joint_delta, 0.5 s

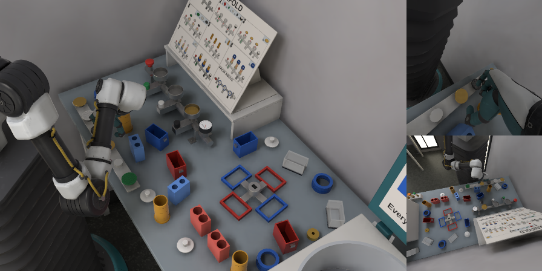R joints -9 19 128 54 -98 -56, 298 -179 84, 0 0 -100, 19 98 0, 35, tips 15 13 111, 15 81 112, 6 44 75, -10 40 66, -21 39 60. Torso joints 424. Base. Camera -556 -792 1186, 63 22 -74, 33 -94 0

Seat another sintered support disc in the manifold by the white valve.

R478440455440515429499t500500501i500500501m500500499r500500500l499500499 B500500500
